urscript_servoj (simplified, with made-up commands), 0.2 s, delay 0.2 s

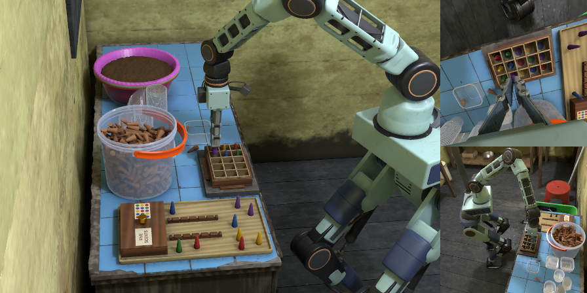R joints 18 50 -39 101 42 45 -57, 374 -365 103, 0 1 -100, 37 93 0, 7. Torso joints 265. Base. Camera 1174 1014 1109, -43 -72 -54, -87 49 3
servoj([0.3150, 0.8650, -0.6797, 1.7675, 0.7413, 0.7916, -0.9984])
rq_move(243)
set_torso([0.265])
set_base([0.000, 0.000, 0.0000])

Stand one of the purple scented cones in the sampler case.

servoj([0.3408, 0.9078, -0.6410, 1.7625, 0.7691, 0.7484, -1.0174])
rq_move(242)
